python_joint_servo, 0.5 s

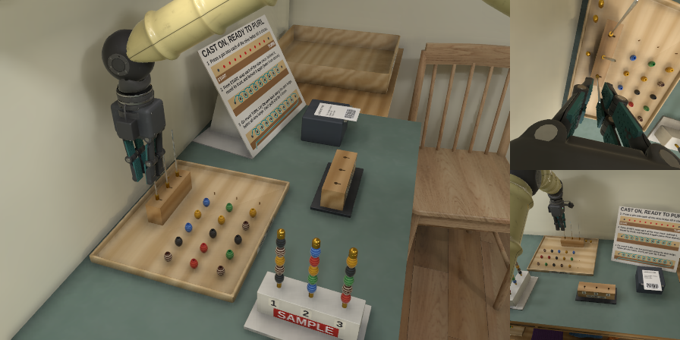R joints 121 -5 11 61 -8 -60 -81, 955 -62 941, 0 0 -100, -100 -9 0, 18. Torso joints 602. Base. Camera 454 513 1443, 35 -75 -57, -91 -42 0
arm.servo_j([2.104, -0.094, 0.197, 1.066, -0.140, -1.042, -1.410])
arm.gripper.move(0.018)
torso.move(0.602)
base.move(0.000, 0.000, 0.000)

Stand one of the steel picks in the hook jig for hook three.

arm.servo_j([2.105, -0.094, 0.197, 1.071, -0.140, -1.037, -1.410])
arm.gripper.move(0.000)
